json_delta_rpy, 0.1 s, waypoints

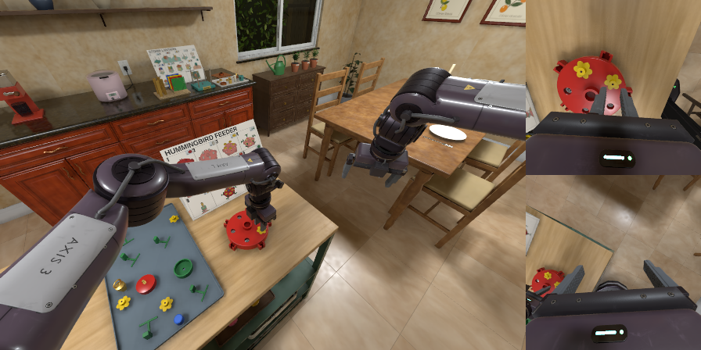R 549 -342 283, 27 -11 -96, -38 -92 -1, 110. L 552 -28 77, 0 0 -100, -83 -56 0, 25. Base. Camera 141 -10 678, 75 -5 -66, -7 -100 0

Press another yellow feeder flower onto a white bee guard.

{"right": {"position": {"x": 0.0, "y": 0.6, "z": 0.2}, "rotation": {"roll": -0.1, "pitch": 0.0, "yaw": 0.0}}, "left": {"position": {"x": -10.5, "y": 15.3, "z": 6.9}, "rotation": {"roll": -0.2, "pitch": -0.1, "yaw": 0.0}, "grip": 0.27}, "base": {"forward": 0.3, "left": -0.2, "turn_left": 0.0}}
